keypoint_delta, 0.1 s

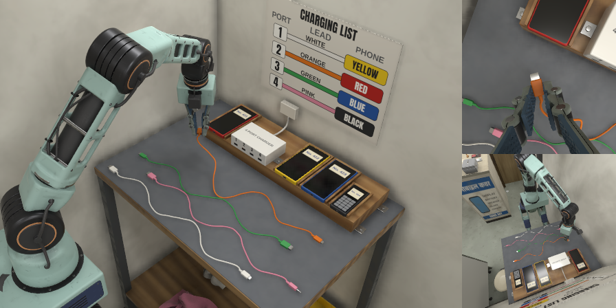R -75 871 1144, 1 98 18, 100 0 -9, 15. Base. Camera 1843, 1 65 76, 100 -2 0

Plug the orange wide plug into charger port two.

R514504483514501502499501494
